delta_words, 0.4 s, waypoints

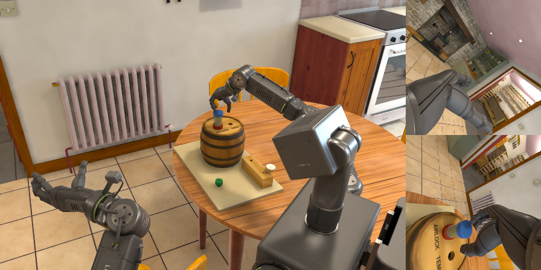R 78 684 1299, 11 96 25, -90 -1 43, 45, tips 13 10 105, 20 67 105, 5 68 105, -9 35 48, -18 34 44. L -301 475 614, -43 -11 90, 90 -4 43, 81, tips 13 10 103, 18 -89 104, 3 -89 105, -11 -90 102, -24 -88 86. Base. Camera 949, 0 53 85, 100 0 0

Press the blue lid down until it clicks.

R right 16 down 10 near 3 tipaway 0 open 1t500501500i500500500m500500500r500499505l500499505 L right 1 B500500500
